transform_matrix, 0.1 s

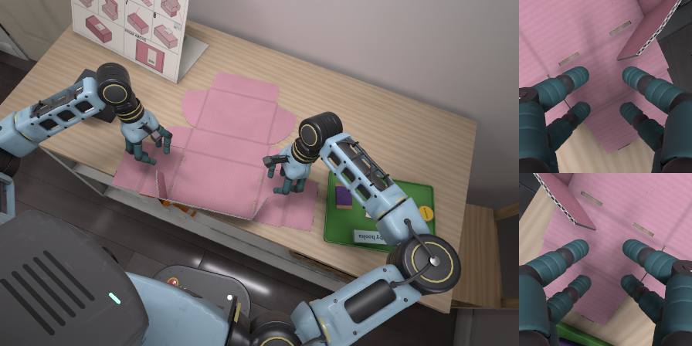R 434 -198 90, -19 23 -96, 86 50 -5, 28, tips 19 -22 131, 19 22 131, -19 23 131, -19 -22 131. L 432 140 91, -19 -23 -96, -86 50 5, 27, tips 19 22 131, 19 -22 131, -19 -22 131, -19 22 131. Base. Camera 123 -167 862, 38 3 -92, 22 -97 6
right matrix: -0.470 0.862 -0.193 0.434 0.833 0.505 0.225 -0.198 0.291 -0.055 -0.955 0.090; gripper: 0.028; thumb: 0.019 -0.022 0.131; index: 0.019 0.022 0.131; middle: -0.019 0.023 0.131; ring: -0.019 -0.022 0.131
left matrix: -0.470 -0.863 -0.187 0.432 -0.834 0.503 -0.226 0.140 0.289 0.050 -0.956 0.091; gripper: 0.027; thumb: 0.019 0.022 0.131; index: 0.019 -0.022 0.131; middle: -0.019 -0.022 0.131; ring: -0.019 0.022 0.131
base: 0.000 0.000 0.000

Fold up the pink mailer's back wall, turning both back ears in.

right matrix: -0.273 0.939 -0.207 0.444 0.905 0.324 0.277 -0.204 0.327 -0.111 -0.938 0.085; index: 0.019 0.023 0.131
left matrix: -0.265 -0.943 -0.201 0.443 -0.908 0.314 -0.278 0.147 0.326 0.108 -0.939 0.087; gripper: 0.028; middle: -0.019 -0.023 0.131
